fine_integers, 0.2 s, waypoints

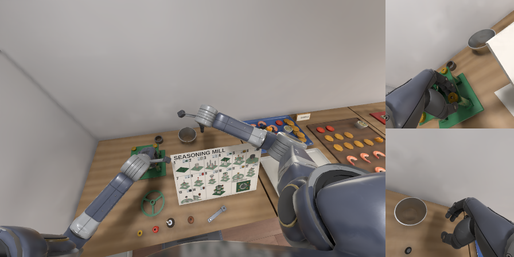R 524 -139 222, 0 0 -100, 93 -36 0, 32, tips 15 23 124, 24 70 125, 6 70 126, -10 40 66, -21 39 60. L 412 136 136, 0 0 -100, -100 -2 0, 20, tips 15 -26 125, 25 -60 126, 7 -61 126, -10 -40 66, -22 -39 59. Base. Camera 108 -12 762, 61 -10 -79, -17 -99 0
52361,-13897,22239,-25929,-17685,-28,3171,1487,2340,12429,2351,7034,12510,625,6989,12557,-978,4040,6627,-2148,3902,5950,41232,13559,13565,22405,-21962,16,2022,1506,-2573,12460,2453,-6047,12627,655,-6144,12611,-988,-4007,6597,-2152,-3917,5949,0,0,0

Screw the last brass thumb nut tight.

52355,-13911,22243,-25926,-17683,-14,3146,1499,2323,12434,2400,7084,12543,627,6983,12560,-981,4041,6580,-2120,3915,5904,41174,13544,13515,21151,-23165,-8,436,1557,-3476,12261,2346,-5697,12480,654,-5860,12454,-988,-4007,6500,-2141,-3918,5854,6,-3,0
